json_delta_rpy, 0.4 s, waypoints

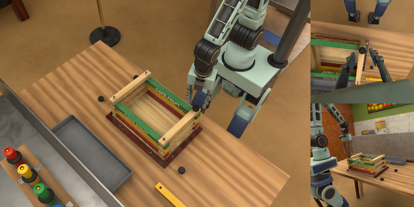R 329 2 216, 0 0 -100, -37 93 0, 52. Base. Camera 940 347 1154, -42 -40 -81, -68 73 -1

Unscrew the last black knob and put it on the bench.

{"arm": {"position": {"x": 0.2, "y": 0.2, "z": -36.7}, "rotation": {"roll": 0.0, "pitch": 0.0, "yaw": -0.5}}, "base": {"forward": -0.1, "left": 0.0, "turn_left": 0.0}}
